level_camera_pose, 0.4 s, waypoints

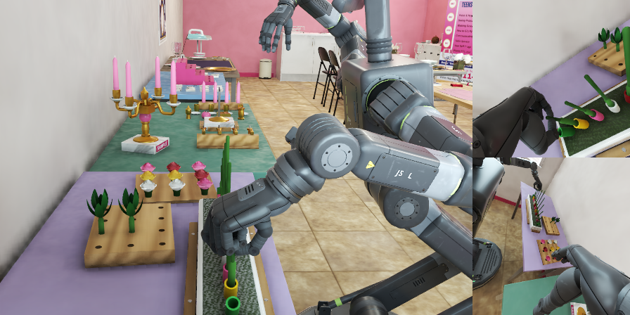R 147 104 1583, 0 100 0, -53 0 -85, 96, tips 15 -12 123, 21 106 124, 4 106 125, -13 107 122, -28 104 102. L 1 347 628, -10 99 8, 99 9 9, 0, tips 17 -35 106, 19 -52 107, 7 -44 64, -10 -43 57, -22 -41 52. Base. Camera 501, 1 29 96, 100 -3 0
R537526646500600500447500415096t500500500i500500500m500500500r500500500l500500500 L500587407490599508599509509000t500500500i500500500m500500500r500500500l500500500 B500500500

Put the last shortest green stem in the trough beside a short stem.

L500589408489599510599510510000t501497498i501504498l501500501
